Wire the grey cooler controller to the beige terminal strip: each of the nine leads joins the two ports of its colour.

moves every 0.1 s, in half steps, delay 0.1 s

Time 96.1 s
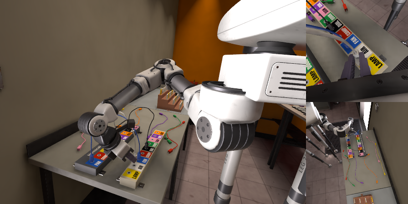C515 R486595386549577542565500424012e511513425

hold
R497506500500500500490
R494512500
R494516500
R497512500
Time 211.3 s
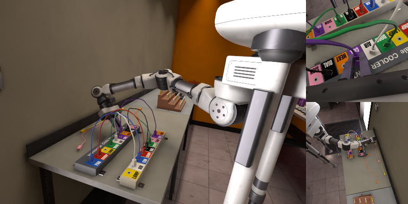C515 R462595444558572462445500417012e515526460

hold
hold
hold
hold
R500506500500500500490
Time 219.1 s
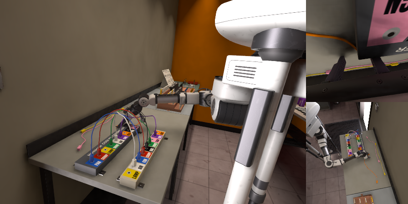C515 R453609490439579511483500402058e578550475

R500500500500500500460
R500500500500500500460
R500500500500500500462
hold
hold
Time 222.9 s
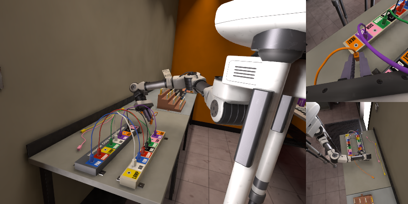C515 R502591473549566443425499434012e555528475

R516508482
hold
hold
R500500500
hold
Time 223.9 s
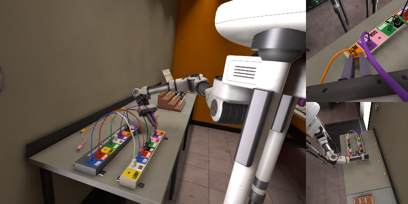C515 R509595466552562441425500434012e561530476

R509502489
R503504497
R500508500
R500512500
R500518500
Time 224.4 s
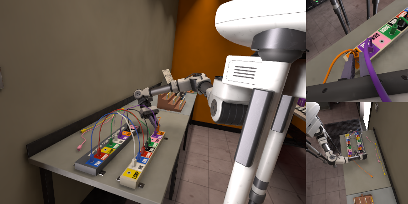C515 R512596463552561441425500434012e564529476

R500524500
R500530500503500503500
R501534501506500503500
R501540501507500504500
R501540501
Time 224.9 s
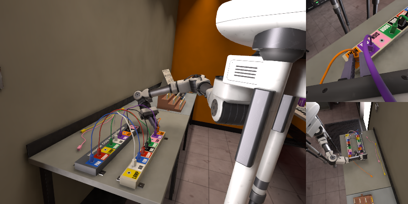C515 R511598464552561440425500434012e563531476

R501536501
R501528501e508500500
R501512501503502503500e506492500
R503504500
R503498500501500501500
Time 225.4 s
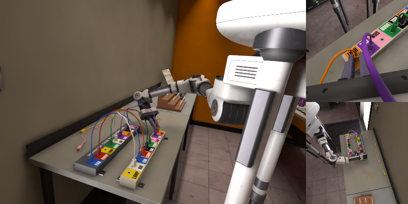C515 R511598463552561440425500434012e562531476

R501496501
hold
hold
R501506501
R501512501500500500510
R501508501
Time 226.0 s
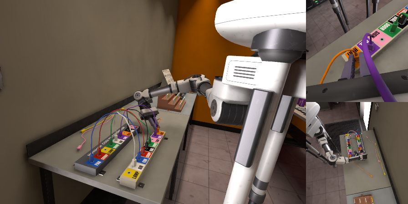C515 R511598463552561440425500434012e563531476

R501502501501500501520
hold
hold
hold
R499496501
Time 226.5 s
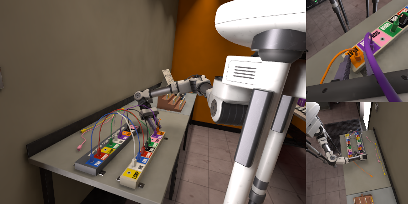C515 R512599464552562440425500434032e564531476

R487482515
R473464532e472484497
R458448549503500500500e452472493
R454444559507500502500e439456489
R458452563520500506500e456448486
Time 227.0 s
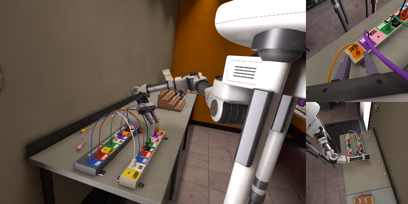C515 R506591471551563441424500434032e559528476

R466462560532500511500e478448488
R476472559538500513500e499452490
R482476562539500515500e510454490
R486480563538502516500e514458492
R487482565538502516500e517462492
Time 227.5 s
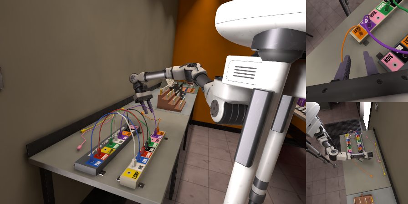C515 R498582487544581461424511436032e553516473

R487486568538502516500e520468492
R489488569539502518500e521468493
R490492571538504519500e524472493
R487494570538504519500e528488498
R487498570536504520500e532512508
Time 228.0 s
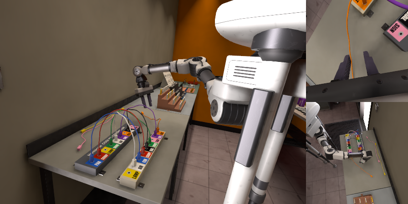C515 R495579504529595490420519443032e558507471

R487500570536504520500e537526512
R490502573535504522500
R487504573535504522500
R486506572535504522500
R486512569536504523500
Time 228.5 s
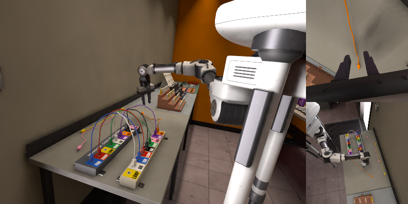C515 R492579522512598519415520452032e566511473

R487516568535502525500e530506502
R489522566535502525500e527508502
R489526563533502526500
R489530561533504526500
R489532561532504527500
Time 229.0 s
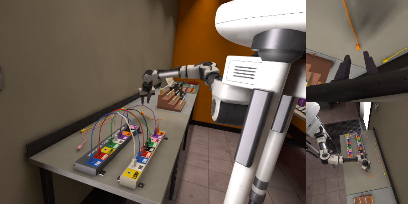C515 R489584538492588546410514459032e573513473

R488534556532502527500
R489540552532502527500
R489542546531502526500
R491546537524502522500
R492544524517500514500
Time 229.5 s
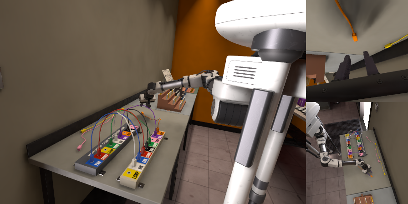C515 R486593551475569568407503463032e578523475

R494530511510500507500
hold
R500502500
hold
hold
hold
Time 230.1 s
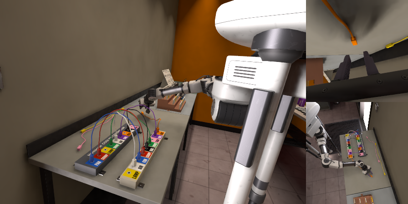C515 R485598553472564571407501463032e579531476

R500516503
R498534507e489516503
R498544510
R497538511
R497532508
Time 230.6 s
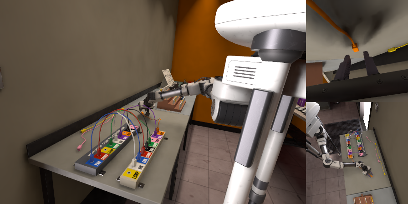C515 R484605555472564571407501463032e577533476

R496524507
R499516504
hold
hold
R500500500500500500468
hold
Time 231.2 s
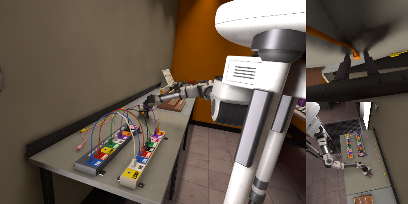C515 R484609556472564571407501463032e576537476

hold
hold
hold
hold
hold
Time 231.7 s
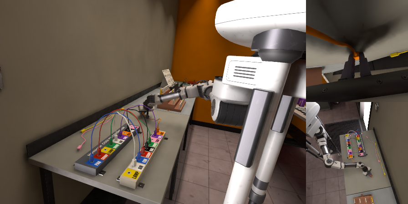C515 R484609556472564571407501463012e576537476

hold
R499478499499500501507
R499456496497498500500
R493436484490498493500
R488432467480498485500
R477434450472498480500
R473442440468498478500
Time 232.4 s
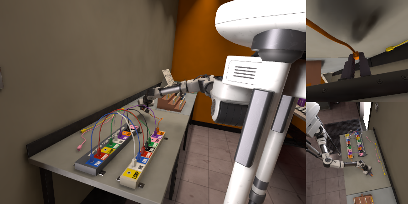C515 R483598553474570567408502462012e575528476

R470448434465496478500
R470450432462496478500e449462493
R466456427462494478500e445468492
R463460422464492480500
R463470419464492482500
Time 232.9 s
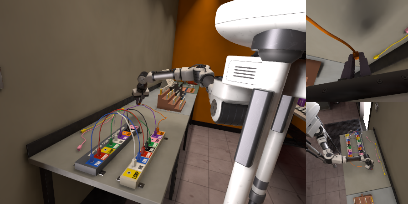C515 R476585537488590543410508458012e564516474

R462474417462492484500
R461482416464488485500e441504493
R458488416465484487500e441506490
R458496416469478491500e451508492
R456500417475474494500
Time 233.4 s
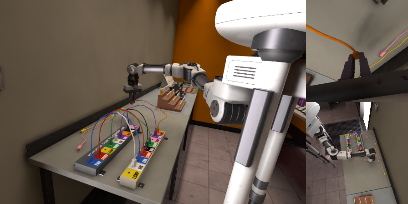C515 R466579516499599513415506447012e550516472

R459506420483470491500
R460510421490468484500
R463514422491472476500e428506477
R463516422485478470500e413514467
R466522422479486470500e400522463
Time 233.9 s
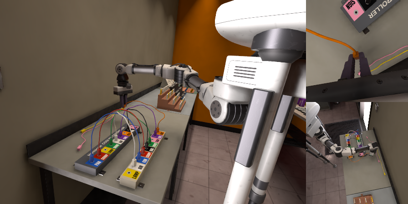C515 R456580496510600498432506427012e537519469

R468528420475488468500
R472532422474492470500
R479534420472492471500
R497536422472494471500
R517534423471494473500
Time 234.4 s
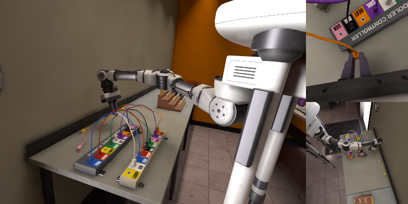C515 R448587476536591481441506420012e513528458

R537530434474496475500e497524497
R548524449476498481500e518502513
R549518464486500488500e531494526
R537514475e535496528
R520506486499500499500e524494516
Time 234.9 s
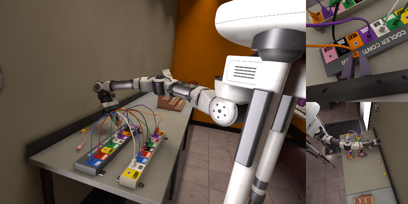C515 R457594461553577465444500417012e512534458

R509502495
hold
hold
R511508495500500500490
R523514486
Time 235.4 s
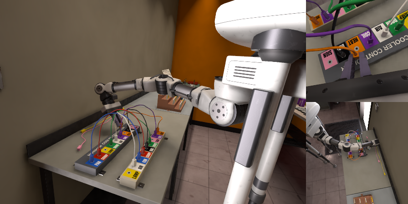C515 R460595459554576464444500417012e515533460

R531514481
R527506482
R517502489
R507502496
R501506499
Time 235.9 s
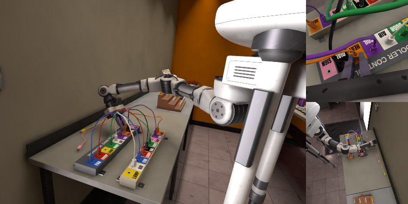C515 R466598455554576464444500417012e522532465

R500510500
R500514500
R499520501
R499530501503500503500e500504500
R499540501503500506500
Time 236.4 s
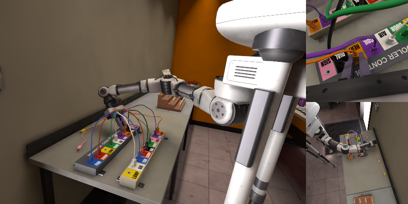C515 R466598455554576464444500417012e521534464

R499546501504500507500
R499554501
R499554501506502506500
R496508504499500499500
hold
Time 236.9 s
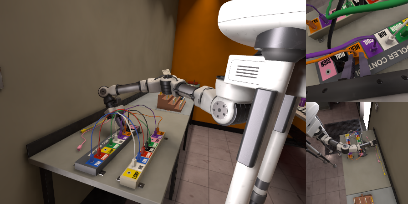C515 R466598455554576464444500417012e520534464

hold
hold
R497508503
hold
R499506501
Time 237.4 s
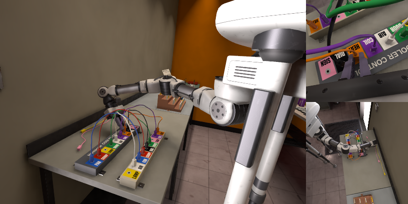C515 R465598455555575463445499417012e520534464

R499504501
R499502501
R500500500
R499492501503502503500
R499482501504502504500e510480504
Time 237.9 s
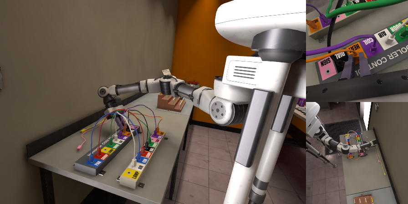C515 R465598455554575463445499417012e521534464

Re504480501
hold
hold
R500500500
hold
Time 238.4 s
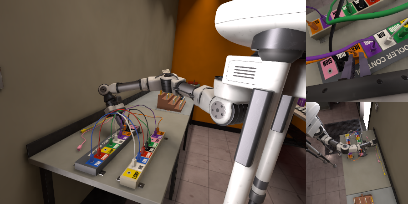C515 R465596455553577464444500417012e522531465

hold
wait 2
R499504501
R496510501
R497512500
R499512499
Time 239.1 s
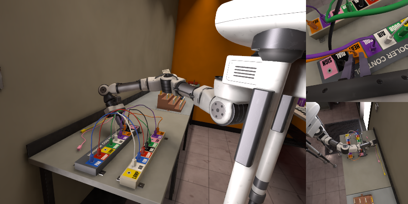C515 R465597455553577464444500417012e522532464

R501508499
R503506497
R506504497
R507504496
R507506496
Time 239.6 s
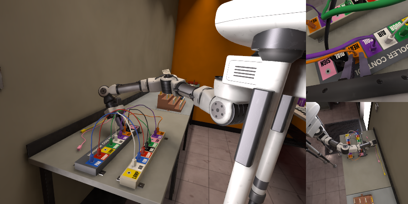C515 R465598455553577464444500417012e522532465

R507506496
R501512499
R497518503
R496526504501500501500
R496534504504500504500
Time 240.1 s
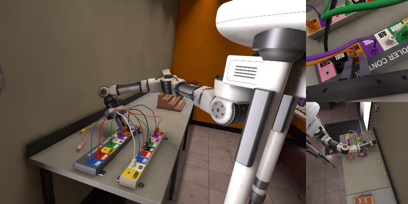C515 R466599454554576463444500417012e522533465

R497538503507500507500
R496544504
hold
R496538504
hold
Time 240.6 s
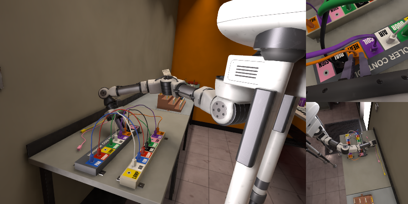C515 R466600454554576464444500417012e521535464

hold
R497520503503502506500e511494506
R497506503503502503500e506486503
R497500503e507492504
R497496503503500503500e508494503
Re501494501
hold
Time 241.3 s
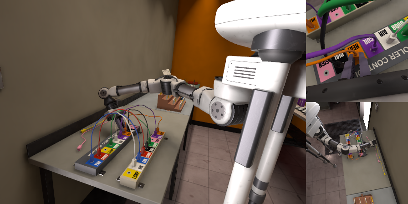C515 R466600454553577464444501417012e522533465

hold
hold
R497506503
R497514503500500503510
R497510503
R497504503500500503520
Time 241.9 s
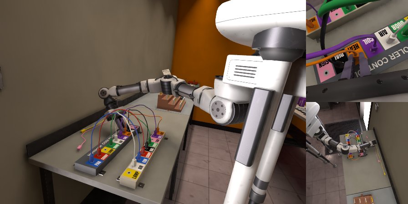C515 R466600454553577464444500417012e522534465

R497502503
hold
hold
R499496501500500500500
R486478511
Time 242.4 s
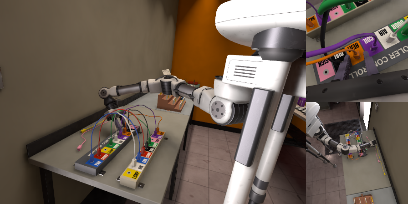C515 R466601455553577464444500417032e522534465

R471456519
R457436530503500500500e454476469
R451432539508502500500e443460458
R455444543521506499500e451458458
R464464543534510501500e467462468
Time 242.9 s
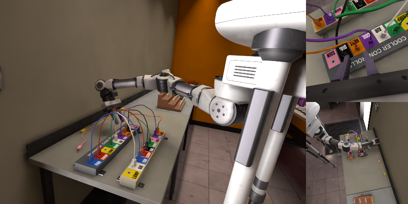C515 R458590461553578466444502417032e514529459

R474484545538512502500
R476492548540512504500
R479500551540514504500
R481506552539514506500
R482510553538514508500
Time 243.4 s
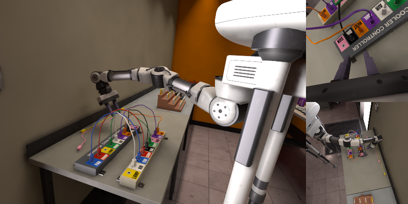C515 R451584472549586486435525428032e508523454

R485508553538514508500
R483508552538514511500
R483508552537514512500e501484499
R482508553536516515500e501484499
R481506552536516515500
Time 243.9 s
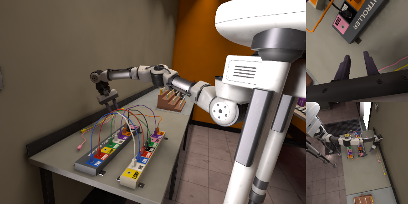C515 R446586486541591510425540448032e508521453

R481506552535514516500
R482508553535514516500
R482506553534516518500
R483506552534516520500
R483504552534514520500e511504512
